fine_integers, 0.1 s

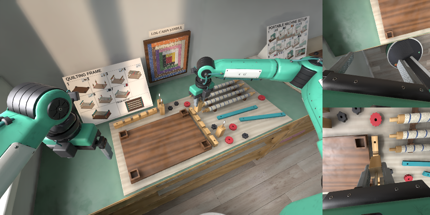R 579 -365 141, 0 0 -100, -23 -97 0, 27. L 585 157 314, 0 0 -100, -71 -71 -1, 110. Base. Camera 296 112 709, 52 -42 -75, -67 -74 -5
57899,-36524,14142,31187,-3554,-23,2704,58454,15709,31409,-28959,12040,-16,11000,0,0,0

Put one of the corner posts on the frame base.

62256,-34080,13107,31027,-4776,-47,89,58458,15715,31395,-28966,12039,-18,11000,-2,-2,0
